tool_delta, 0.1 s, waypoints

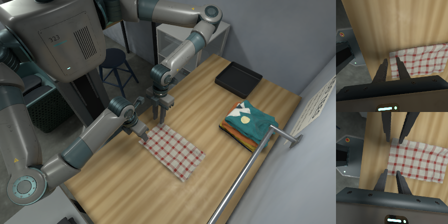R -121 762 397, 16 98 10, 76 -6 -64, 32. L -49 766 495, -8 98 -18, 77 -5 -63, 32. Base. Camera 1608, 0 82 57, 100 0 0

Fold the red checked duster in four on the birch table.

R496484525501500503500 L503498521500501502500 B500500500
